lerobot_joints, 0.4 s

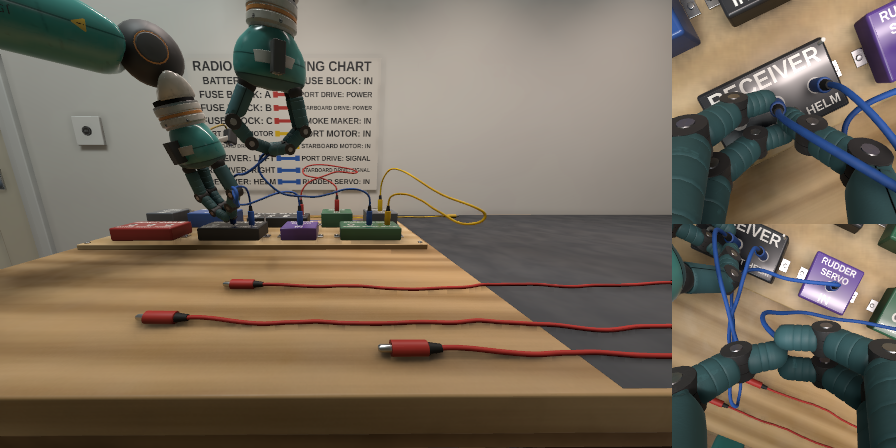R joints 138 31 -90 76 107 -75 137, 542 99 155, 21 14 -97, 45 -89 -3, 0, tips 0 -7 129, 12 3 130, -12 3 131. L joints 107 73 -76 100 -88 67 -66, 591 194 60, 28 -21 -94, -47 -88 5, 0, tips 0 4 143, 12 -14 147, -12 0 143. Torso joints 398. Base. Head 0 13. Camera 190 0 127, 98 0 -22, 0 -100 0
{"right_j1.pos": 137.8, "right_j2.pos": 31.0, "right_j3.pos": -89.6, "right_j4.pos": 76.5, "right_j5.pos": 106.7, "right_j6.pos": -75.0, "right_j7.pos": 137.3, "right_grip.pos": 0, "right_thumb_x.pos": 0.0, "right_thumb_y.pos": -6.7, "right_thumb_z.pos": 129.2, "right_index_x.pos": 11.5, "right_index_y.pos": 2.6, "right_index_z.pos": 130.4, "right_middle_x.pos": -11.5, "right_middle_y.pos": 3.1, "right_middle_z.pos": 130.6, "left_j1.pos": 107.0, "left_j2.pos": 73.0, "left_j3.pos": -76.3, "left_j4.pos": 99.8, "left_j5.pos": -87.8, "left_j6.pos": 66.6, "left_j7.pos": -65.6, "left_grip.pos": 0, "left_thumb_x.pos": 0.0, "left_thumb_y.pos": 4.1, "left_thumb_z.pos": 143.3, "left_index_x.pos": 11.5, "left_index_y.pos": -13.6, "left_index_z.pos": 146.8, "left_middle_x.pos": -11.5, "left_middle_y.pos": 0.5, "left_middle_z.pos": 143.2, "t1.pos": 397.6, "forward.pos": 0.0, "left.pos": 0.0, "turn_left.pos": 0.0, "pan.pos": 0.0, "tilt.pos": 12.5}

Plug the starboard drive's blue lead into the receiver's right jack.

{"right_j1.pos": 137.8, "right_j2.pos": 30.9, "right_j3.pos": -89.6, "right_j4.pos": 76.2, "right_j5.pos": 106.7, "right_j6.pos": -75.1, "right_j7.pos": 137.1, "right_grip.pos": 0, "right_thumb_x.pos": 0.0, "right_thumb_y.pos": -2.2, "right_thumb_z.pos": 127.0, "right_index_x.pos": 11.5, "right_index_y.pos": -0.6, "right_index_z.pos": 128.3, "right_middle_x.pos": -11.5, "right_middle_y.pos": 0.0, "right_middle_z.pos": 128.7, "left_j1.pos": 106.4, "left_j2.pos": 72.3, "left_j3.pos": -76.7, "left_j4.pos": 99.0, "left_j5.pos": -87.8, "left_j6.pos": 66.5, "left_j7.pos": -65.9, "left_grip.pos": 0, "left_thumb_x.pos": 0.0, "left_thumb_y.pos": -17.2, "left_thumb_z.pos": 130.0, "left_index_x.pos": 11.5, "left_index_y.pos": 9.8, "left_index_z.pos": 136.2, "left_middle_x.pos": -11.5, "left_middle_y.pos": 12.5, "left_middle_z.pos": 136.2, "t1.pos": 397.3, "forward.pos": 0.0, "left.pos": 0.0, "turn_left.pos": 0.0, "pan.pos": 0.0, "tilt.pos": 12.5}
